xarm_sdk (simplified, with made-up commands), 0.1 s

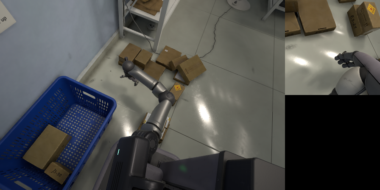R 315 -565 203, 49 5 -87, -83 -28 -49, 81, tips 13 -18 99, 18 97 100, 3 98 101, -11 98 98. Base. Camera 100 -39 1104, 8 -45 -89, -93 -35 10
arm.set_servo_cartesian([315.1, -565.1, 203.4, -150.7, -5.5, -74.7])
arm.set_gripper_position(850)
arm.move_thumb(12.9, -18.1, 99.0)
arm.move_index(17.9, 96.9, 99.7)
arm.move_middle(3.1, 98.0, 100.9)
arm.move_ring(-10.6, 97.8, 97.5)
base.move(0.0, 0.0, 0.0)

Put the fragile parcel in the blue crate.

arm.set_servo_cartesian([254.8, -601.8, 180.8, -157.1, -4.4, -80.7])
arm.move_thumb(13.0, -18.8, 99.2)
arm.move_index(18.0, 97.4, 99.5)
arm.move_middle(3.1, 98.2, 100.8)
arm.move_ring(-10.5, 97.9, 97.7)
base.move(-0.1, 0.1, 0.0)
